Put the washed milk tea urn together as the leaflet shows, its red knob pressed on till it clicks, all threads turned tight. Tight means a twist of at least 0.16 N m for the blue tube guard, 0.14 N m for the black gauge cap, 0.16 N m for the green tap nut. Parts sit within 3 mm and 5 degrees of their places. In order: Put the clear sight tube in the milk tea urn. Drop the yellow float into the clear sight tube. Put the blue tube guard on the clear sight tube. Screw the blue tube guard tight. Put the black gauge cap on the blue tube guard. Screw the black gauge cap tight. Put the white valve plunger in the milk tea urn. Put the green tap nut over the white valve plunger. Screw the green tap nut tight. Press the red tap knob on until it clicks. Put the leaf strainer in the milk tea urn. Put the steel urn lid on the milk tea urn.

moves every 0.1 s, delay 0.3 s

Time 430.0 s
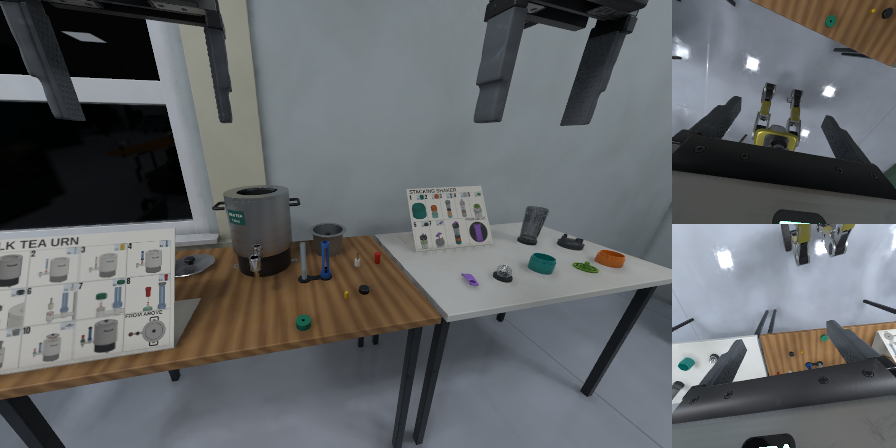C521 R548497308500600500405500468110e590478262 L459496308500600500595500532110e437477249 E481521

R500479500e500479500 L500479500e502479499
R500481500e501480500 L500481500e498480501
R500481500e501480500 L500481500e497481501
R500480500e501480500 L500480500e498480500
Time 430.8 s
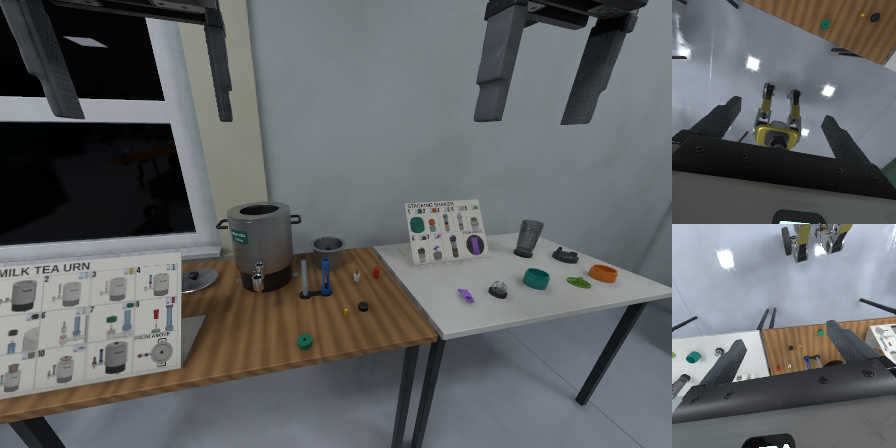C521 R548497308500600500405500468110e590479262 L459497308500600500595500532110e436479249 E481521

R500481500e501480500 L500481500e496480501
R500485500e503481500 L500485500e493481500
R500491500e503486499 L500491500e495485499
R500496500 L500496500
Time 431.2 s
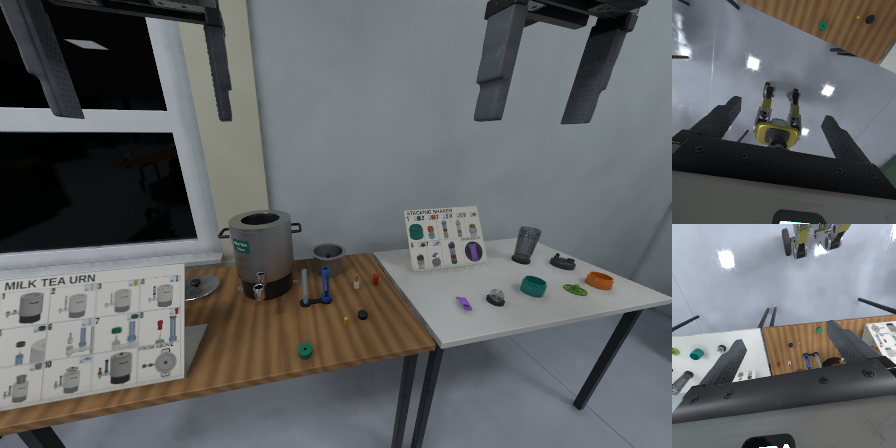C521 R548497308500600500405500468110e590479262 L459497308500600500595500532110e437479249 E481521

hold
hold
hold
hold
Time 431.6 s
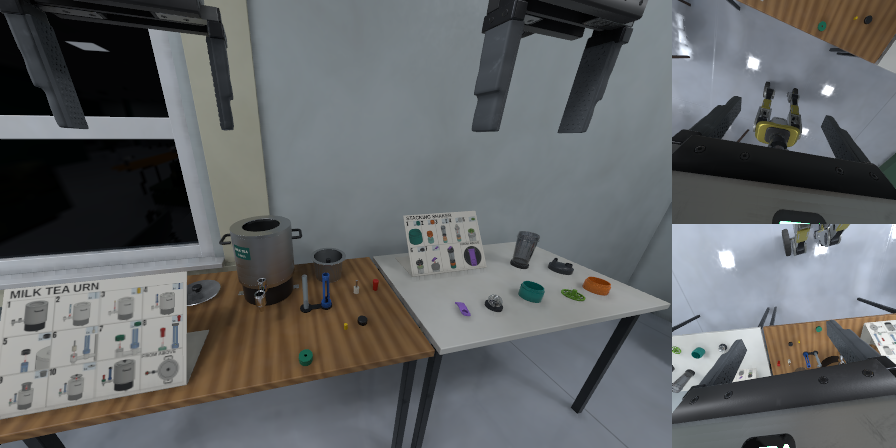C521 R548499308500600500405500468110e591478261 L459498308500600500595500532110e435478249 E481521

B504500505
B515500518
B529501534
R497501505 L497502504 B541502549
B550503560
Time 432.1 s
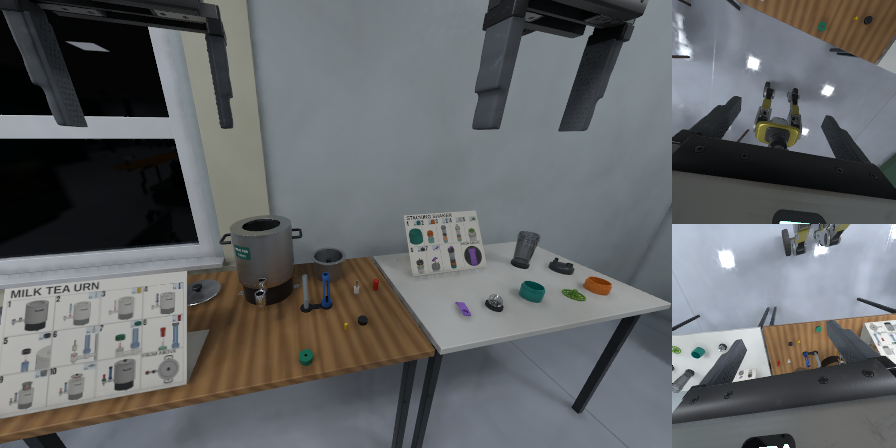C521 R548499308500600500405500468110e590478264 L459498308500600500595500532110e434478250 E481521

B554503565
B554503565
L499499499 B549503560
B541502551
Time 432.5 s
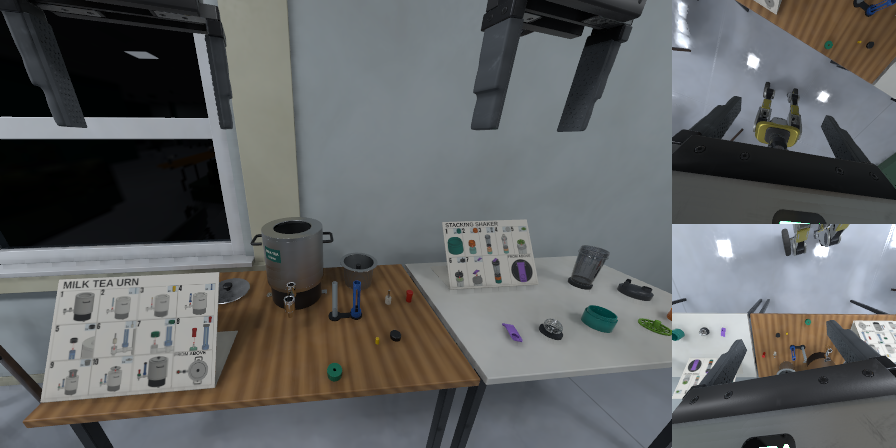C521 R548499308500600500405500468110e589478267 L459498308500600500595500532110e433478250 E481521

L500499498 B530501537
B516501520
L503499498 B507500502
R502499496 B511500486
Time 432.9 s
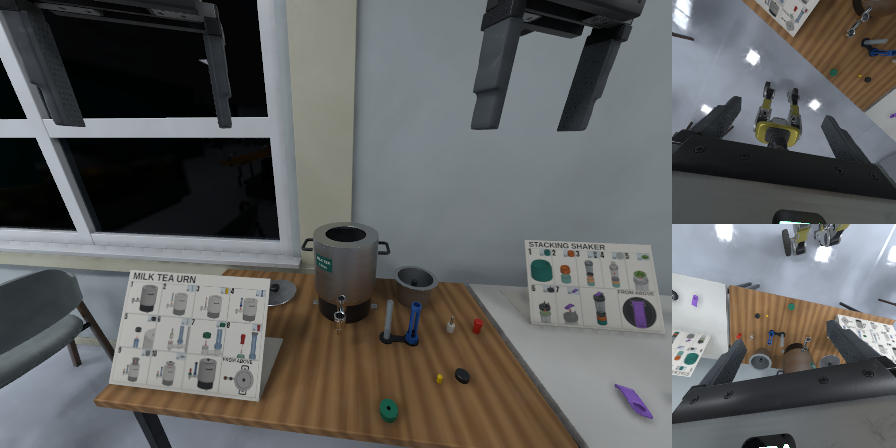C521 R548499308500600500405500468110e590478263 L459498308500600500595500532110e434478249 E481521

B523499471
R500501504 L500502505 B537499458
R500502505 B549498447
L501501502 B557497438
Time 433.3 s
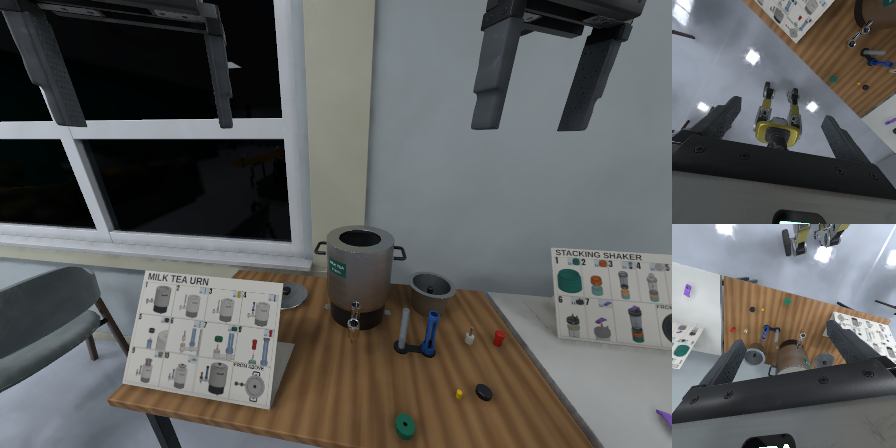C521 R548498308500600501405500468110e591478262 L459498308500600500595500532110e434478250 E481521

B561496433
B563496431
B562496432
B558496436
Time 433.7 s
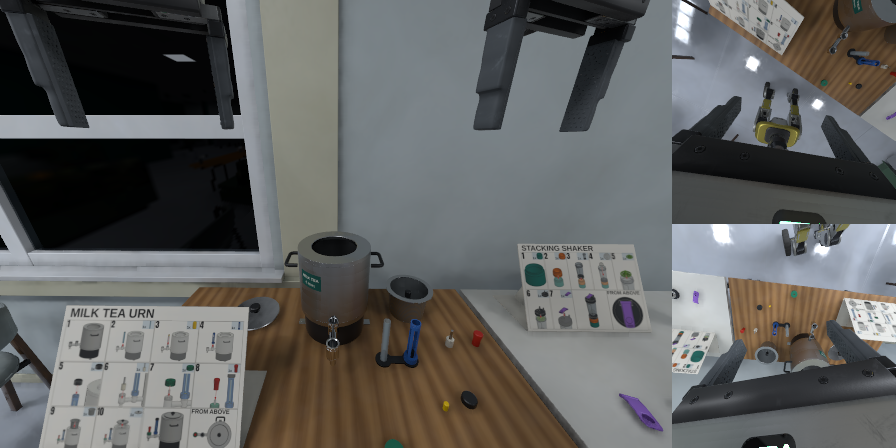C521 R548499308500600500405500468110e592478261 L459498308500600500595500532110e435478249 E481521

L501499500 B550497443
B541498453
B530499466
L499499497 B517500481
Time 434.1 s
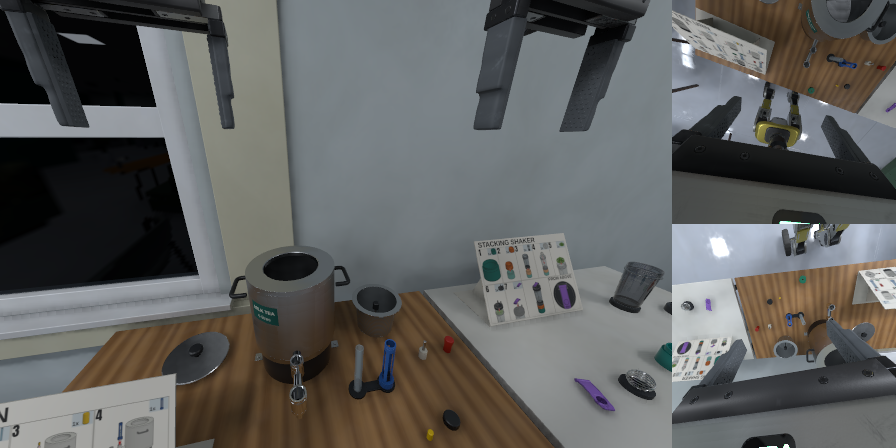C521 R548499308500600500405500468110e592478262 L459498308500600500595500532110e435478253 E481521

R499499498
hold
hold
hold
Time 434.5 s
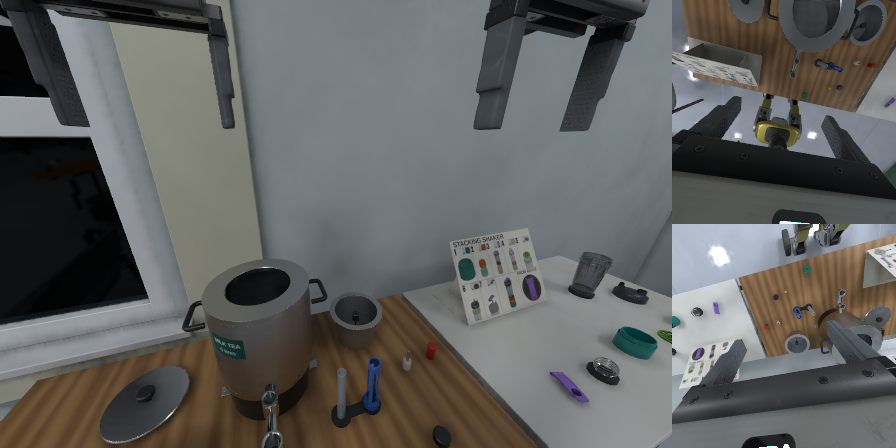C521 R548499308500600500405500468110e591478261 L459498308500600499595500532110e435478248 E481521

L499501502
hold
hold
hold
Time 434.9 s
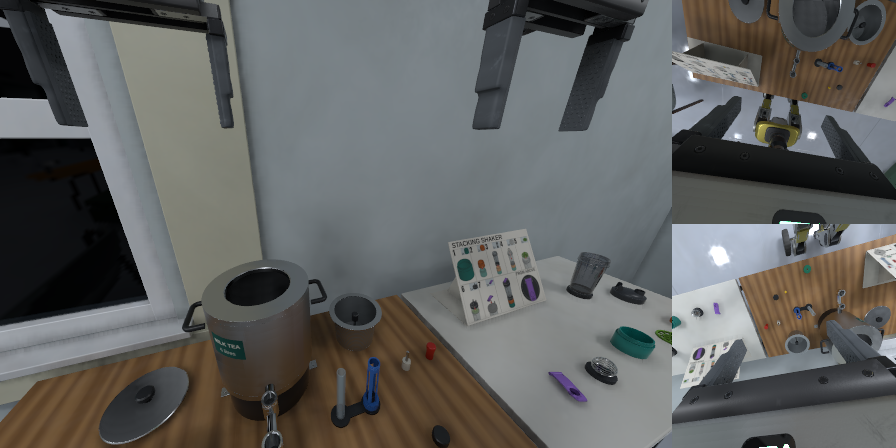C521 R548499308500600500405500468110e591478261 L459498308500600500595500532110e435478249 E481521

hold
E504506
E521527
E544556
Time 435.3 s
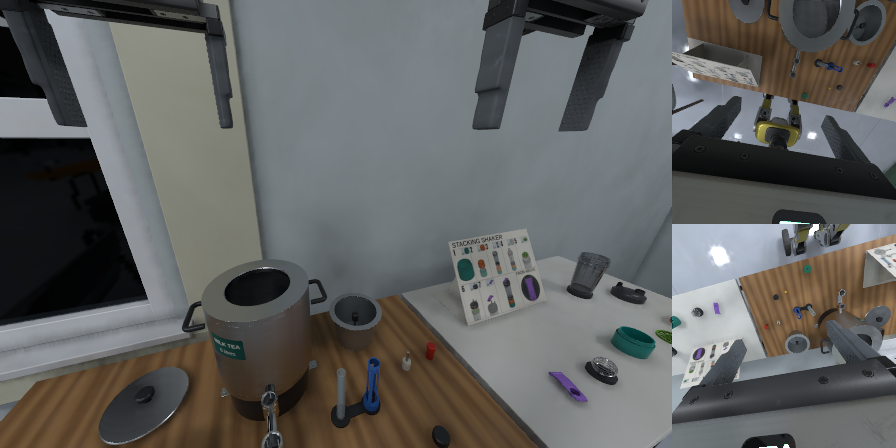C521 R548499308500600500405500468110e591478261 L459498308500600500595500532110e435478249 E481521

E563581
E567586
E553568
hold
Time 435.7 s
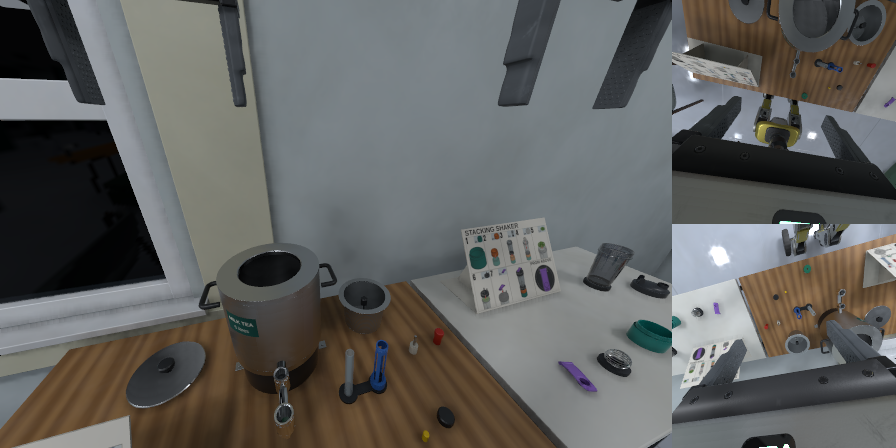C529 R557495303500600500402500478110e594475252 L468495312500600500598500521110e437475257 E488529

hold
hold
hold
hold
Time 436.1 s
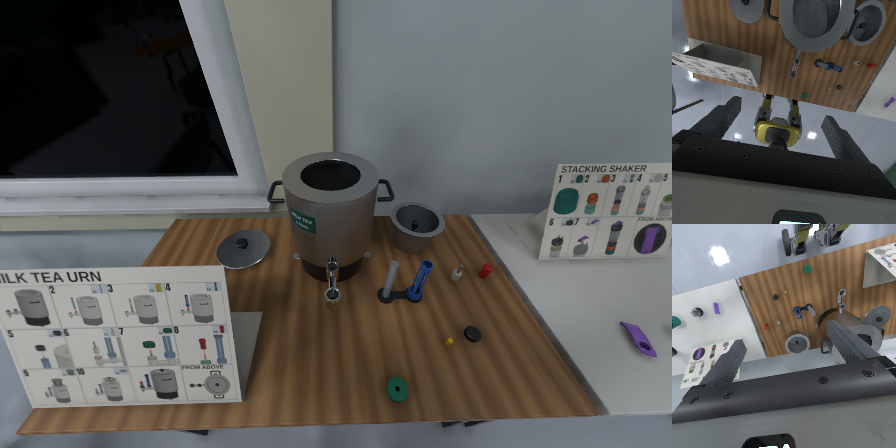C545 R572489291500600500400500500110e597469233 L487489320500600500600500500110e445469272 E500544

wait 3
L501501502
L502502504501501498500
L503503507502502496500
L503504509503502495500
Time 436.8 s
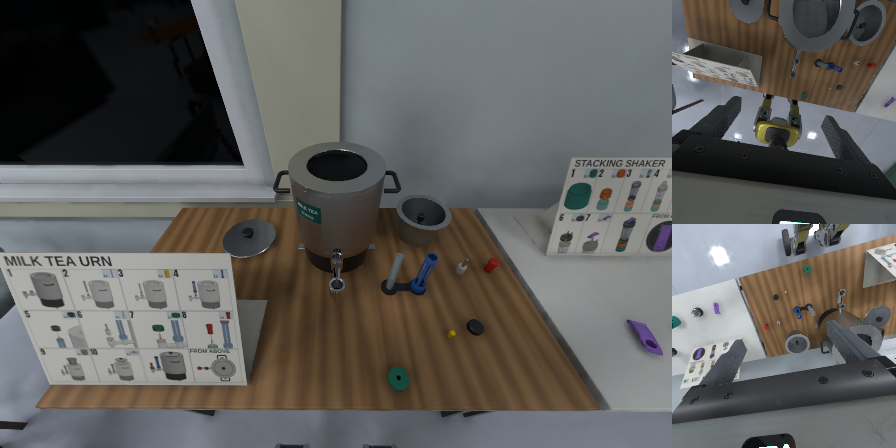C545 R572489291500600500400500501110e597469233 L488489320500600500600500499110e446468273 E500545

L505505512504503494500
L507505515505504493500e490506509
L509505518506504492500e489509511
L509505520507504490500e486509510
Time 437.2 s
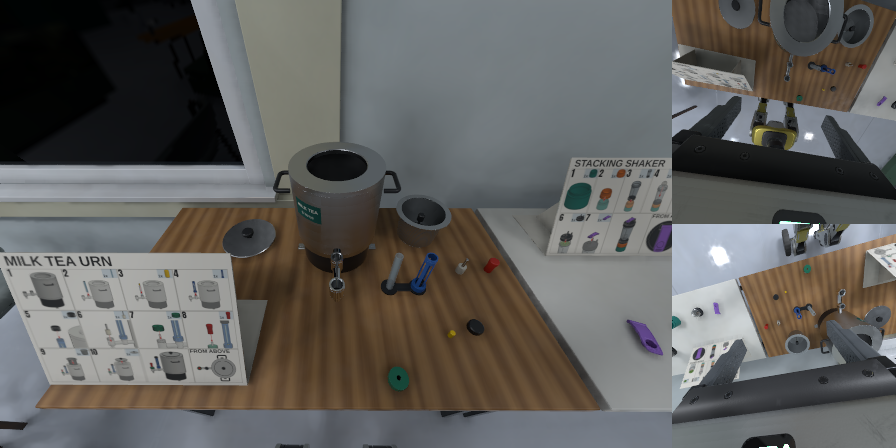C545 R572489291500600500400500501110e597469233 L490491324507600504600493495110e443469274 E500545

L510504522509505488500e484509510
L512501523510505487500e483511510
L513498525511505485500e482512511
L513495526513505484500e480514511
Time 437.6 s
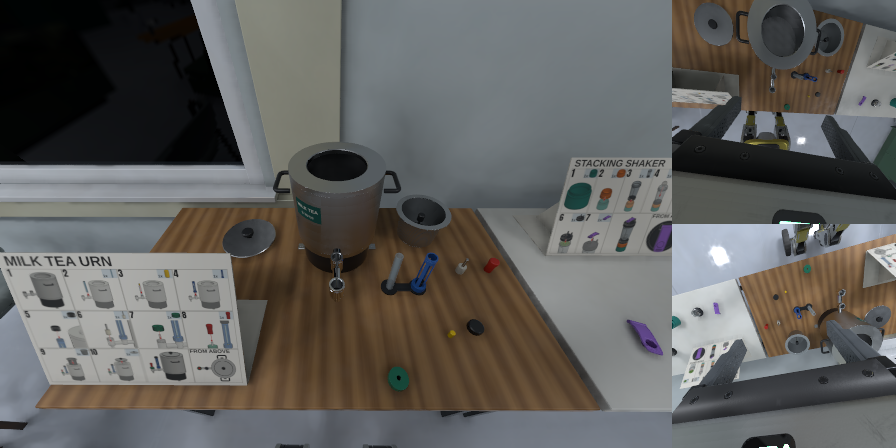C545 R572489291500600500400500501110e597469233 L494493333522597514597480487110e437473279 E500545

L511491527515504482500e478516510
L508485528516502481500e477517509
L505480529518500482500e477517508
L501475530520498483500e478515505
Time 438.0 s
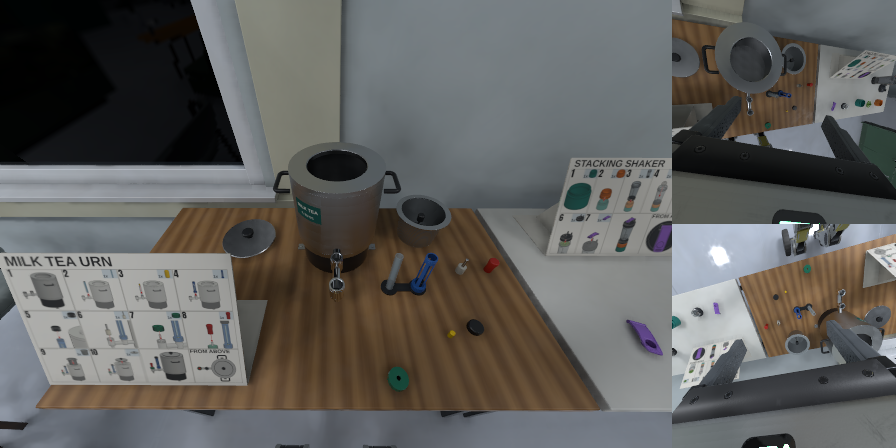C545 R572489291500600500400500501110e597469233 L499491344546584529588461474110e429479283 E500545

L497471530522496483500e478513502
L493467528523494484500e479511499
L489463525525493485500
L488459520526493486500
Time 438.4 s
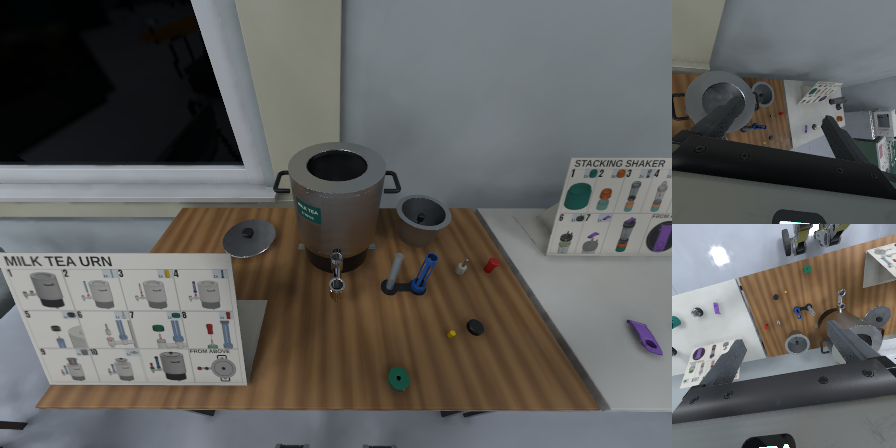C545 R572489291500600500400500501110e597469233 L500480357564558551577448463110e420486286 E500545

L488457513526495486500
L489455504527497487500
L490455494529500487500
L492455483530504489500e483506491
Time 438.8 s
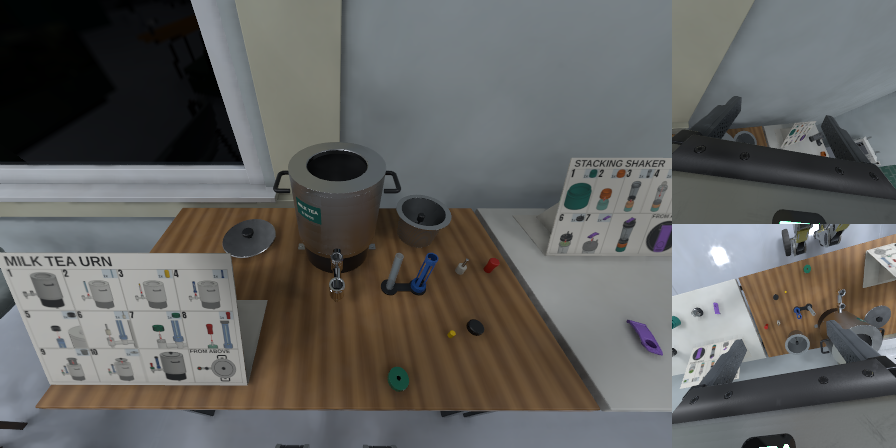C545 R572489291500600500400500501110e597469233 L496465365566525571571449452110e414488285 E500545

L494459474532506492500e483505490
L494464465536507497500e482506490
L495474458541505506500
L496486456545501514500e483507489
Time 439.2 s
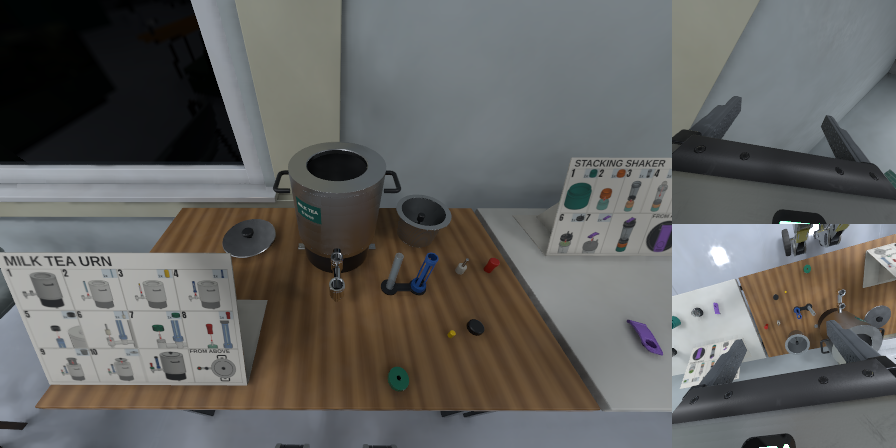C545 R572489291500600500400500501110e597469233 L491444359569476568560467427110e405491280 E500545

L499501458547498519500e485506488
L501514461547497523500e486505488
L503524463547496525500
L504534464546498526500
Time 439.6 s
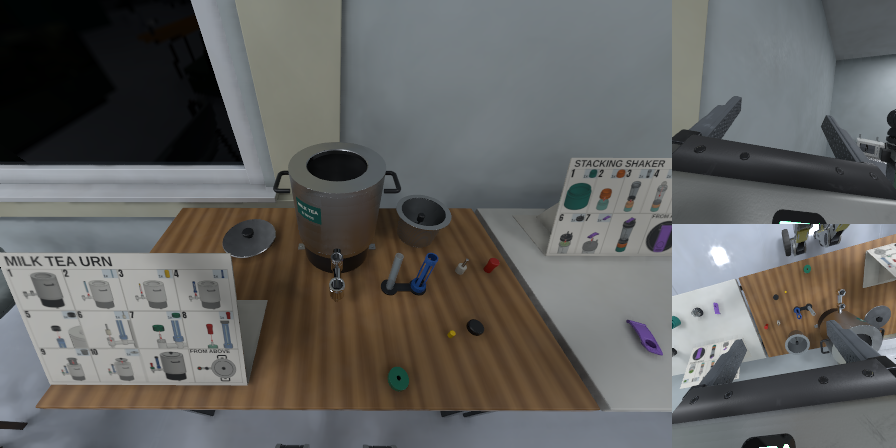C545 R572489291500600500400500501110e597469233 L490437341578453541557529424110e397494276 E500545

L503544466544500527500
L501553470541501527500
L498560473539503528500
L493565477537506529500
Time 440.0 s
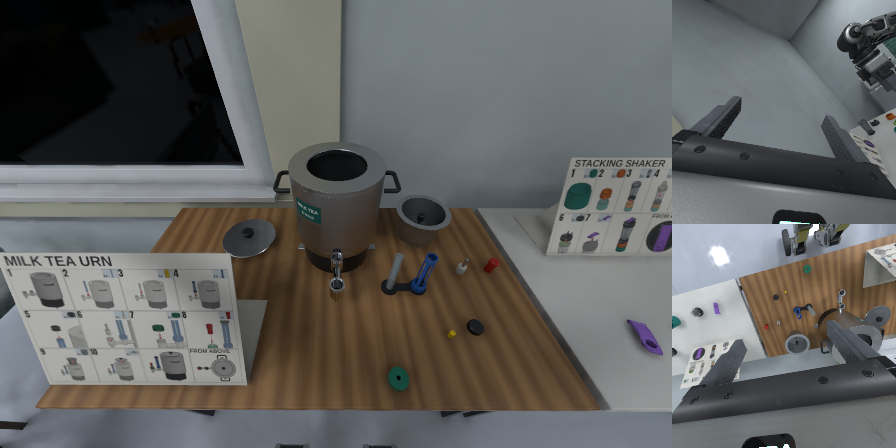C545 R572489291500600500400500501110e597469233 L491449327592464517540583462110e393496272 E500545

L488568481535507529500
L482570485532509529500
L476570488528510529500
L471569491525510529500
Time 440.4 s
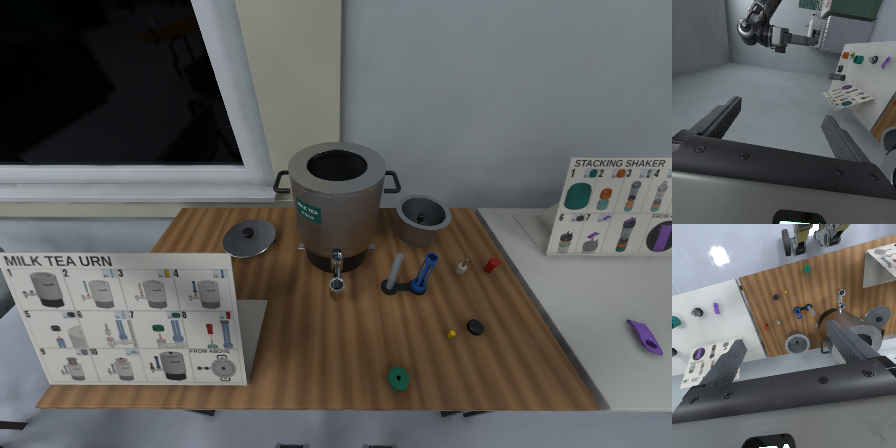C545 R572489291500600500400500501110e597469233 L489476316600501500499599516110e388499267 E500545

L466566493523511529500
L462561495520512529500
L459556497517512528500e494504490
L457550498514511527500
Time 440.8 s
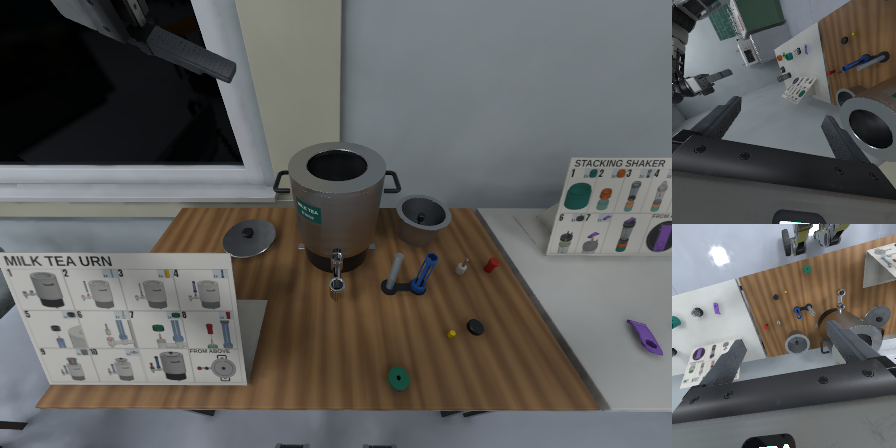C545 R572489291500600500400500501110e597469233 L478506311590544495466575557110e383504262 E500545

L456544498512511525500
L456539498509510524500
L457534498507509523500
L459528498506509521500
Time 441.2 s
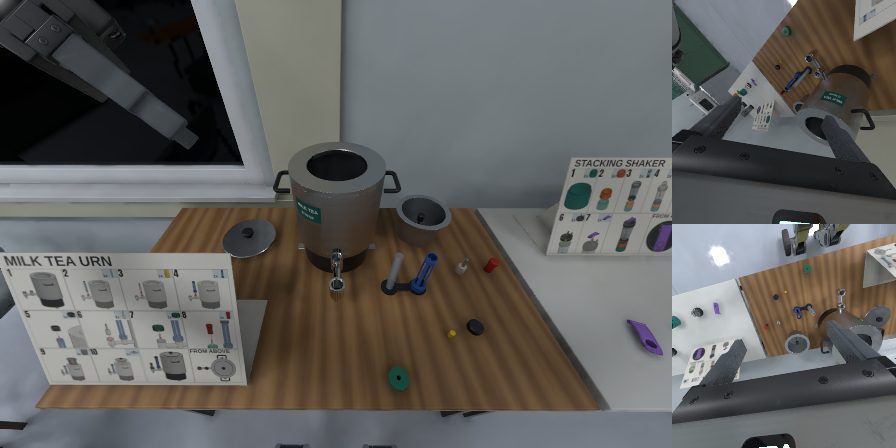C545 R572489291500600500400500501110e597469233 L457532309560580497455537581110e379508257 E500545

L462523498505508520500
L464519498503507518500
L468515498502506516500e498501495
L471512498501505514500
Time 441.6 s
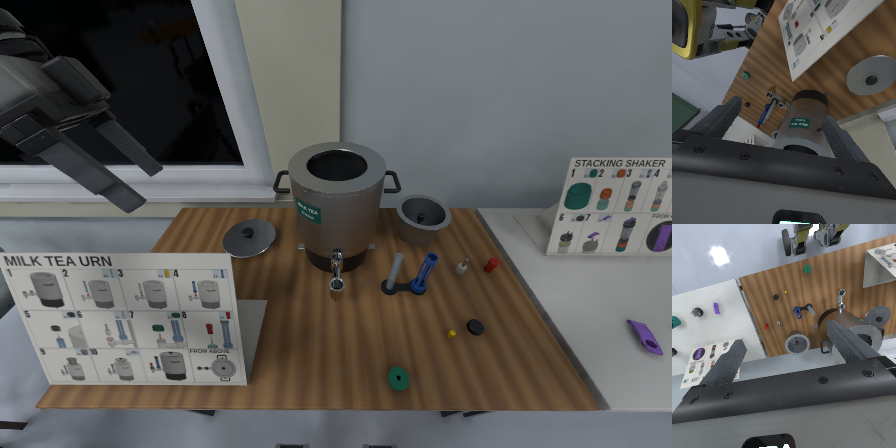C545 R572489291500600500400500501110e597469233 L439545308532595499458515589110e377511254 E500545

L475508498501504512500
L479507498501503510500
L483505498500503509500
L487504498500502507500
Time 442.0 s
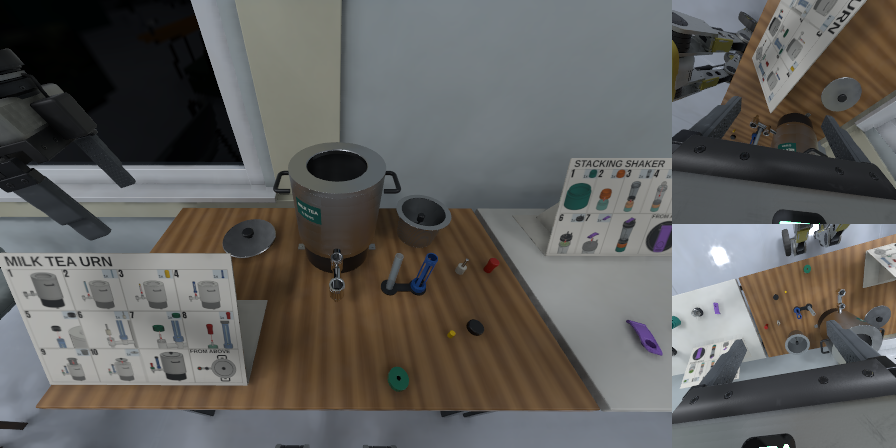C545 R572489291500600500400500501110e597469233 L425550307511599500463504593110e376513252 E500545

L492502499500501504500
L495501499500501502500
hold
hold
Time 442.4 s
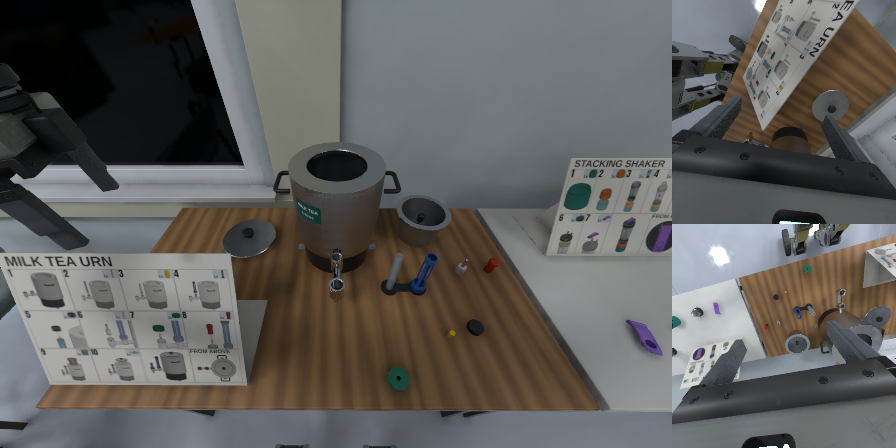C545 R572489291500600500400500501110e597469233 L420552307501600500466500594110e376514251 E500545

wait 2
R501500500500501501500
R503500499501503502500
R506501498502506504500
R508501497503508505500
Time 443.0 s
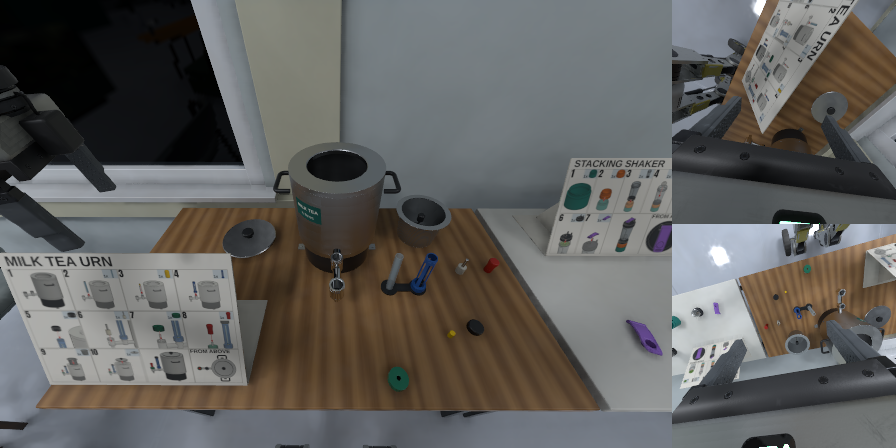C545 R572489291500600500400500501110e597469233 L419552306500600500466500594110e375514251 E500545

R510502498504510507500e509508487
R512503498504512509500e511510485
R513503497504514511500e515513484
R513504496504516513500e517516483
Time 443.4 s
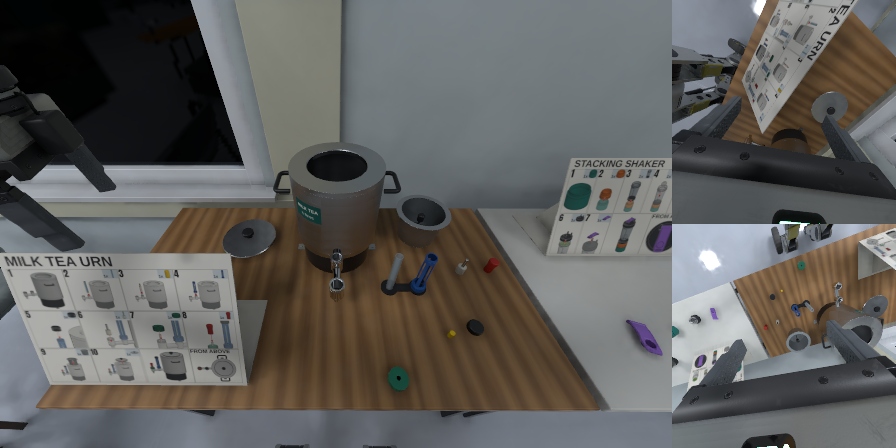C545 R575490290492600505401491513110e601472229 L419552306500600500466500594110e375514251 E500545

R514506497504517515500e518519482
R514507498503518517500e519523483
R512508499502518519500e520526484
R510509501501518522500e521529485
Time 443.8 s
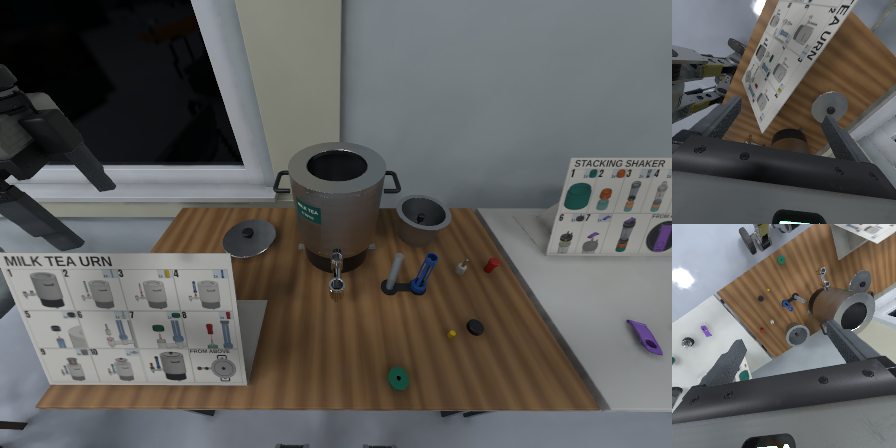C545 R581492289475596515410471534110e608478221 L419552307500600500466500594110e376514251 E500545

R507509502500518524500
R504510504498517525500
R500510506496515527500
R495509509494513528500
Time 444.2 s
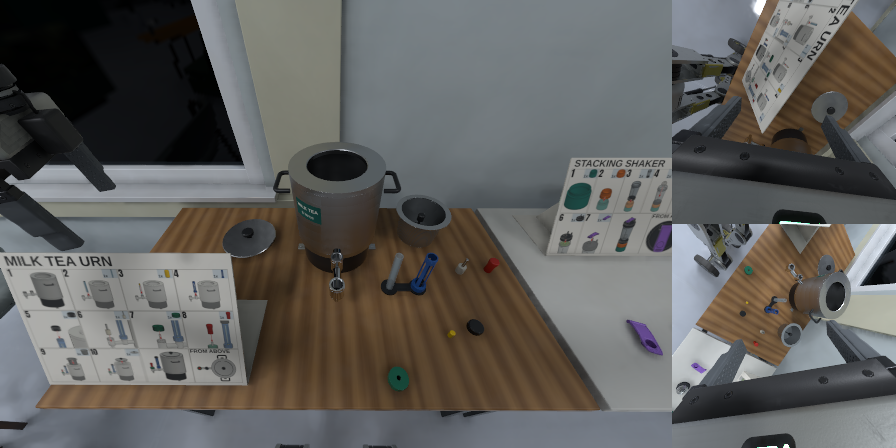C545 R586496289451583527437445555110e617491215 L419552307500600500466500594110e375514251 E500545

R490507510491510529500e517539507
R484506511489507529500e516540513
R479505512487505527500e514539518 L500500501
R475505512485502524500e511534523
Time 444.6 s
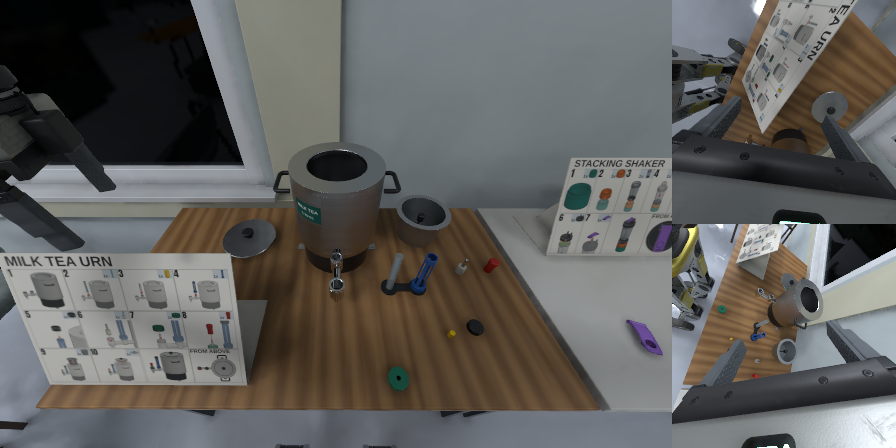C545 R585499292429563533472432568110e624503214 L419552307500600500466500594110e375514251 E500545

R472507511485498519500e508528526
R471511510487495512500e506523528
R471517508489494505500e504518529
R473524507491493498500e501514529
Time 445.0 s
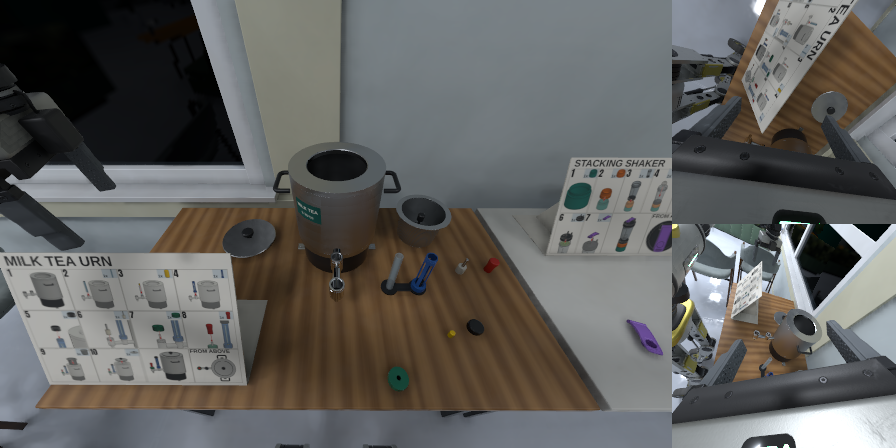C545 R573502297410535525502445584110e630523224 L419552307500600500466500594110e376514251 E500545

R475530505494492492500e499510528
R478534504497491487500e498503526 Le501498500
R481536503499491484500e497498524 Le501499500
R483537503501490481500e495495524
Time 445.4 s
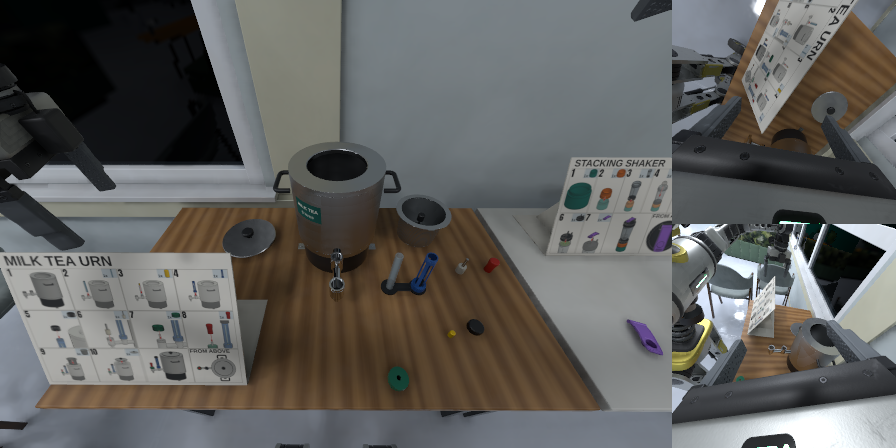C545 R561512301408539511492457590110e631530237 L419552307500600500466500594110e376514251 E500545

R486536503501491480500e495492523
R491533502501492480500e494488520
R494530501502493480500e494487518
R498527501502493479500e493485518
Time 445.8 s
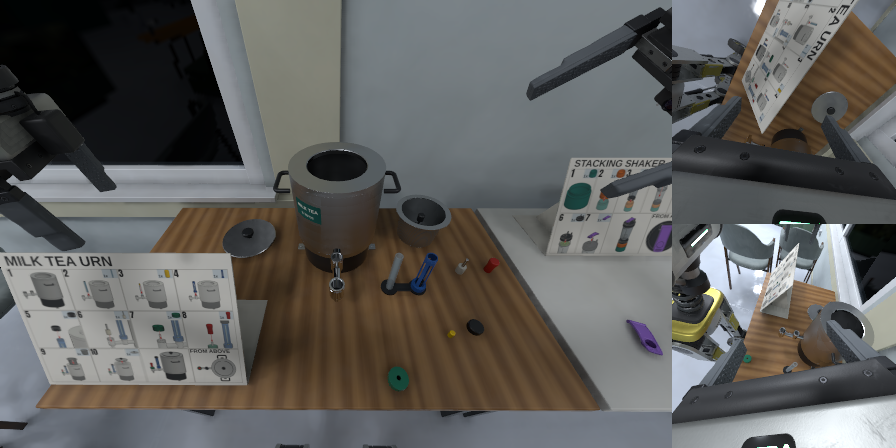C545 R555525302419558500472461588110e630529245 L419552307500600500466500594110e376514251 E500545

R502525502502494479500e493482515
R505522503503495480500e493480511
R508518502503496481500e493482509
R511515503503497482500e493482507
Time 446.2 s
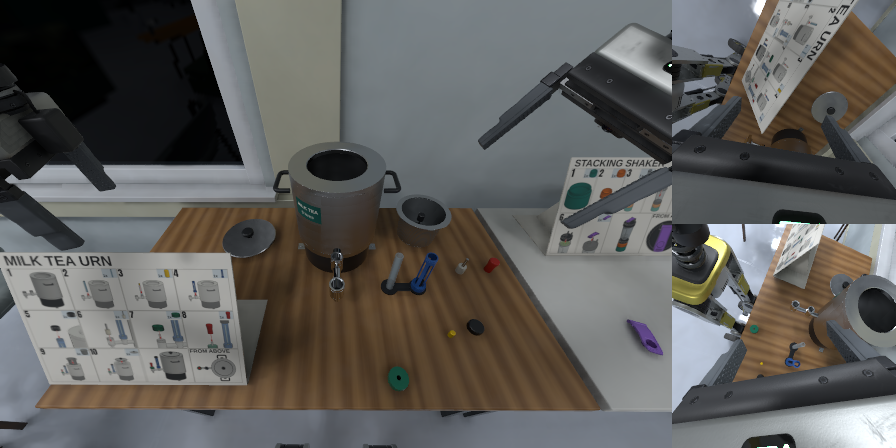C545 R553539303444583493450473582110e627521255 L419552307500600500466500594110e376513251 E500545

R512513503503497482500e494482505
R513510503503498483500e494483504
R514508503503499485500e494485503
R513505503502499487500e495486501
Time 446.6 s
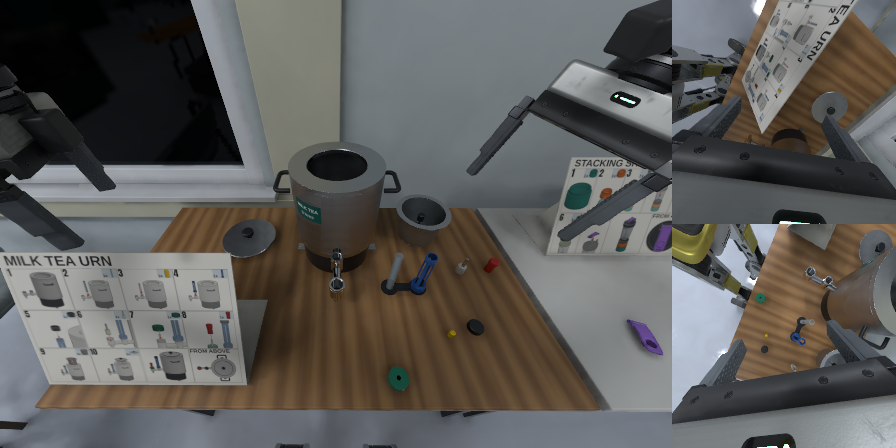C545 R557546304469595495440485578110e624513258 L419552307500600500466500594110e376513251 E500545

R513504502502499489500e495488500
R511503502502499490500e496490500
R509501502502500492500e497492500
R508500502501500494500e497493500
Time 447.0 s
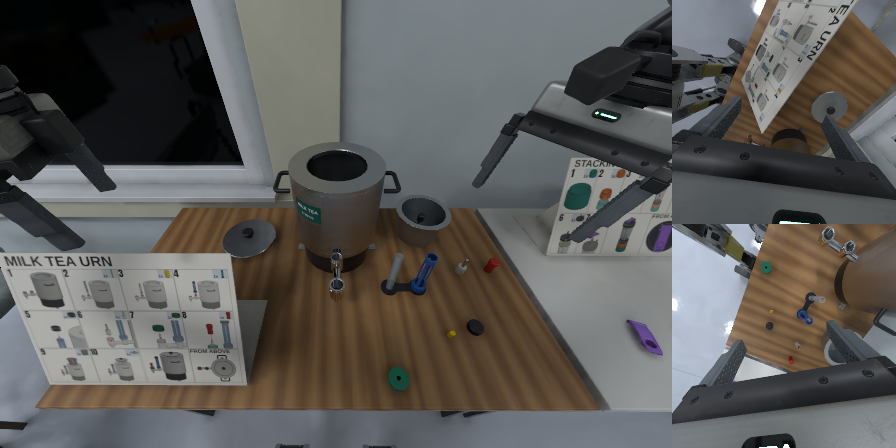C545 R562549305487599497437494577110e622508259 L419552307500600500466500594110e376513251 E500545

R506500501501500496500e498495499
R503500500501500497500
hold
hold
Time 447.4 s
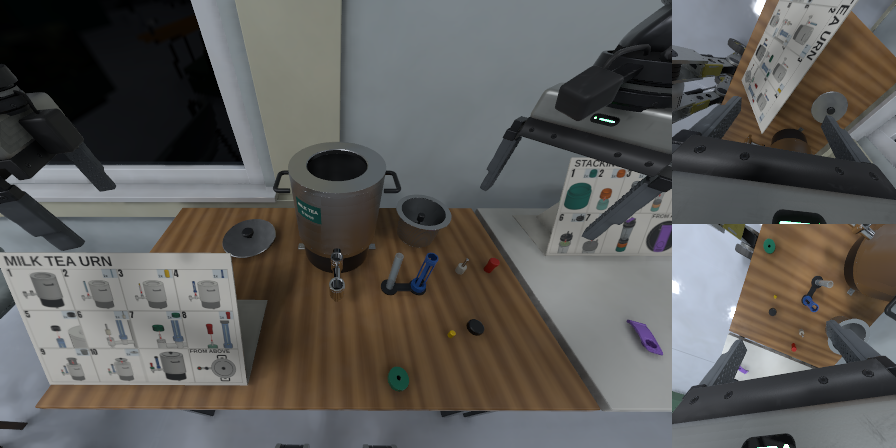C545 R566550306499600500436499577110e621504258 L419552307500600500466500594110e376513251 E500545

R499502501500500500460
R495509505500500500460
R490518509499500500460
R484528515500500501470
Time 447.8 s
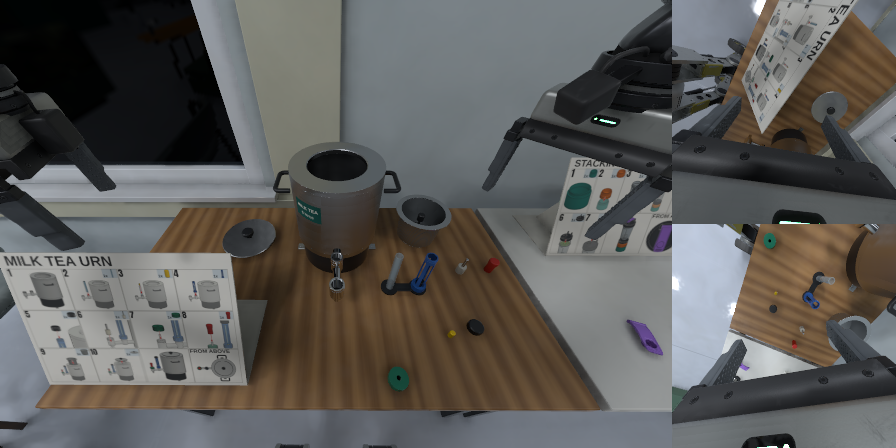C545 R567550306500600500436500577109e620503258 L419552307500600500466500594110e376513251 E500545

R479536520500500501500
R476541522500499500500e481500531
R474544524e477502534
R473545525e475507535
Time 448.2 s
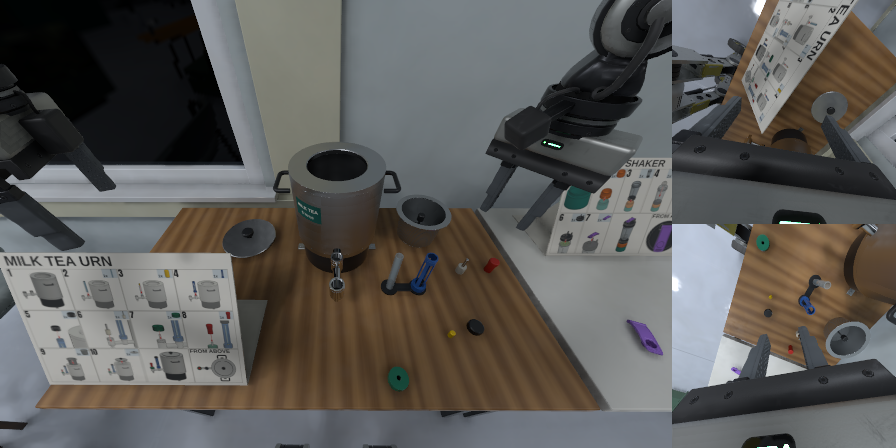C545 R560561312500600500436500577040e616504267 L419552307500600500466500594110e376513251 E500545

R473545525501499501500e473512535
R473545525e471515534
R474545524500499501500
R480542518
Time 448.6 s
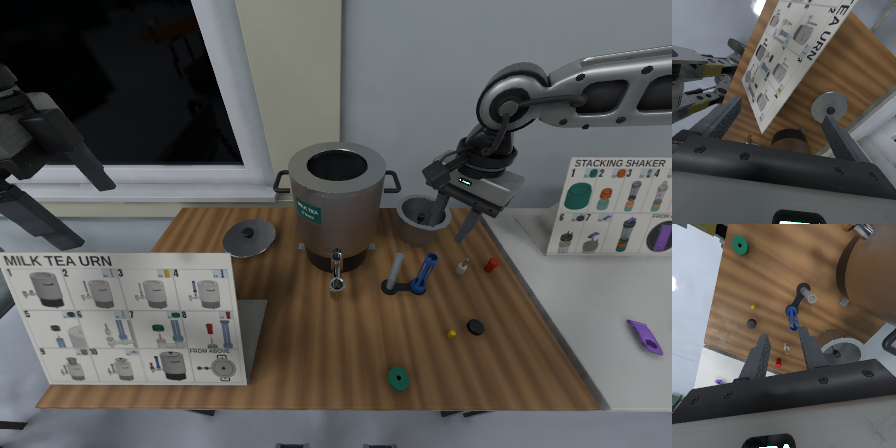C545 R549580322500600499435501576040e605506282 L419552307500600500466500594110e376513251 E500545

R487537512
R494529506
R498520502501500500500
R499510501
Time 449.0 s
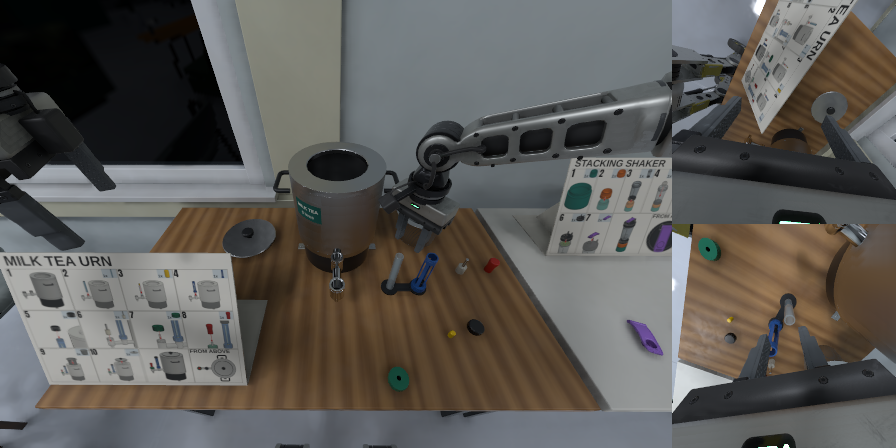C545 R540599330500600499434501575040e595515293 L419552307500600500466500594110e376513251 E500545

hold
R500500500
hold
R500501500
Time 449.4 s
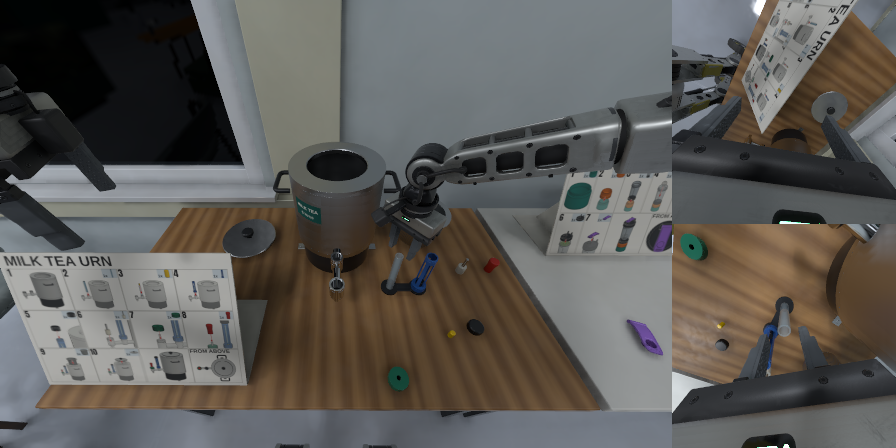C545 R539604331500600499434500575040e593518295 L419552307500600500466500594110e376513251 E500545

R500510500
R501521500501499500500
R501525500
R501524500e494511505
R500520500e495509504
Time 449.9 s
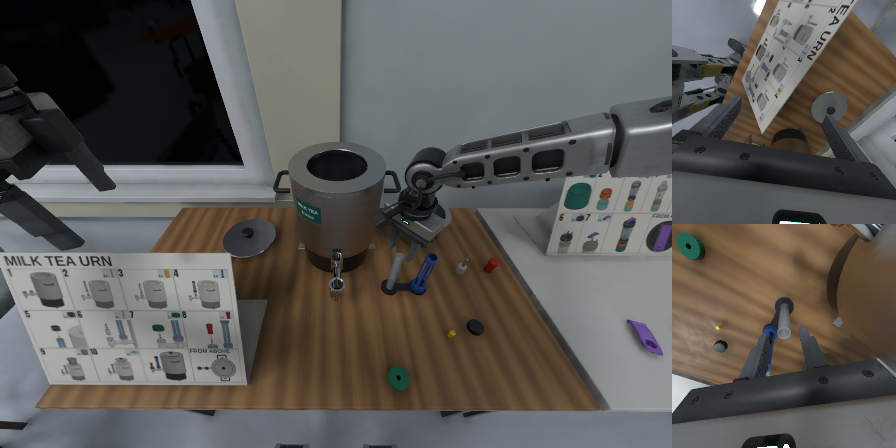C545 R539607331500600500434500575040e593519295 L419552307500600500466500594110e376513251 E500545

R500515500e496507503
R500509500
R500504500
R500501500
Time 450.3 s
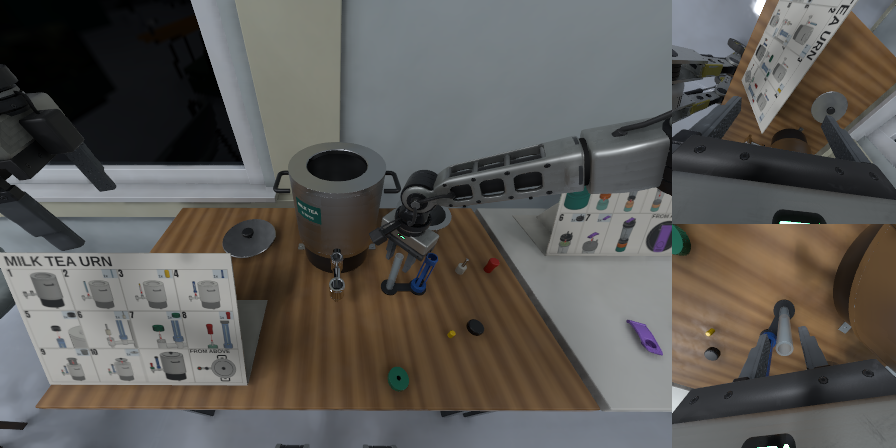C545 R539618331500600500434499575040e591525297 L419552307500600500466500594110e376514251 E500545

hold
R500500500500500500468
hold
hold
